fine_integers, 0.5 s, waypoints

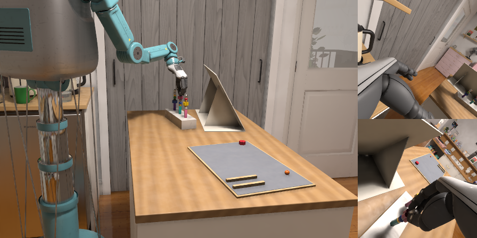R 390 -455 155, 1 0 -100, -68 -73 -1, 5, tips 16 36 124, 24 55 125, 6 56 125. L 326 252 299, -8 -92 -37, -99 4 12, 96, tips 15 12 123, 21 -106 124, 4 -106 125. Base. Camera -1132 -957 463, 91 31 -27, 32 -95 2
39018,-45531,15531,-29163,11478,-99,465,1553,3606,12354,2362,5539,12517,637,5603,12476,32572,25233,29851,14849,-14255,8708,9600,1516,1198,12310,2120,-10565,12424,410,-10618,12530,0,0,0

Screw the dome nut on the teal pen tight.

39244,-45254,15642,-26986,15975,14,0,1652,4124,12275,2264,5134,12411,564,5413,12392,32566,25226,29869,14847,-14261,8706,9600,1513,1192,12311,2122,-10561,12426,410,-10614,12531,1,0,0
